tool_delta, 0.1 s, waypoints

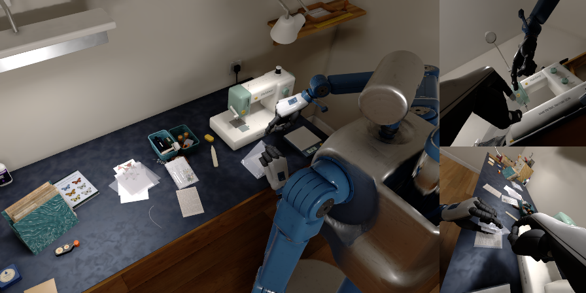R 340 1181 1308, -5 100 0, -99 -5 -13, 0, tips 46 110 134, 41 156 172, 8 57 91, -14 53 84, -31 54 77. L 262 1248 1227, -39 14 91, 6 99 -12, 17, tips 22 -38 176, 22 -91 178, 9 -62 105, -14 -58 93, -31 -56 85. Camera 1328, 2 70 71, 100 -3 0

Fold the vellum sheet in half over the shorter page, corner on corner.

R500500500499500499500t501500500i500499500m500500500r500500500l500500500 L500500500500500500495t500496500i501506500m500500500l500500500
